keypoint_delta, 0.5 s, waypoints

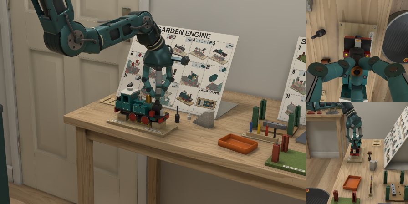R 23 511 1525, 0 100 0, -84 -1 -54, 8, tips 0 -12 153, 11 6 153, -10 6 153. Base. Camera 1433, 1 33 94, 100 -2 0

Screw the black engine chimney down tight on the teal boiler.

R501500500495500482502500517t500513494i486492491m514491492 B500500500
